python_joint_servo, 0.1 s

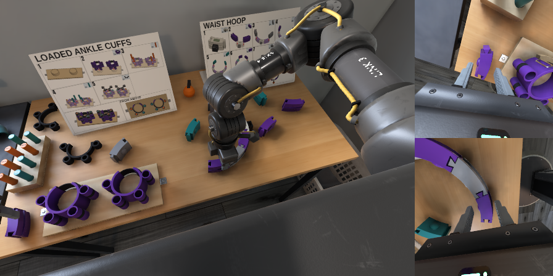R joints 86 19 -115 121 -69 -16 98, 384 -143 61, 0 0 -100, -100 -4 0, 48. L joints 99 75 -126 114 -64 -8 -45, 365 501 79, 0 0 -100, 16 -99 0, 47. Torso joints 743. Head -16 58. Camera 117 -18 664, 51 -14 -85, -27 -96 0
right.servo_j([1.509, 0.324, -2.001, 2.110, -1.209, -0.273, 1.708])
right.gripper.move(0.048)
left.servo_j([1.731, 1.311, -2.198, 1.985, -1.118, -0.145, -0.782])
left.gripper.move(0.047)
torso.move(0.743)
head.move(-0.273, 1.013)

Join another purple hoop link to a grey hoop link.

right.servo_j([1.569, 0.447, -2.015, 2.117, -1.188, -0.223, 1.509])
left.servo_j([1.734, 1.310, -2.197, 1.989, -1.124, -0.145, -0.776])
torso.move(0.742)
head.move(-0.274, 1.012)
